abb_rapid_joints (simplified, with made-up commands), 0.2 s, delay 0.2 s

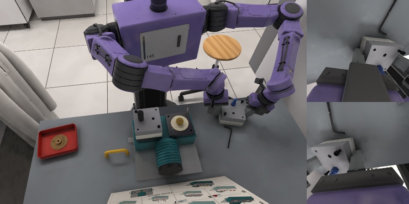R joints 107 -7 67 97 -70 -60 -35, 366 174 22, 13 25 -96, -42 -86 -28, 0. L joints 104 74 64 115 -50 -87 35, 419 280 22, -12 -25 -96, -42 -86 27, 0. Torso joints 652. Base. Camera 770 -243 807, -56 17 -81, 30 95 -1
T_ROB_R: MoveAbsJ [107.1,-6.9,67.1,96.6,-69.7,-59.5,-35.3], v10, fine, tool0;
T_ROB_R: g_MoveTo 0.0;
T_ROB_L: MoveAbsJ [104.0,74.2,63.7,114.7,-50.5,-87.2,35.1], v10, fine, tool0;
T_ROB_L: g_MoveTo 0.0;
Set_torso [652.1];
Set_base [0.0,0.0,0.0];

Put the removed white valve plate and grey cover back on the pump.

T_ROB_R: MoveAbsJ [111.7,-4.7,72.9,97.1,-63.7,-64.0,-36.0], v200, fine, tool0;
T_ROB_L: MoveAbsJ [111.1,75.3,65.8,116.8,-40.5,-96.1,40.5], v200, fine, tool0;
Set_torso [653.2];
Set_base [0.0,-0.1,0.0];
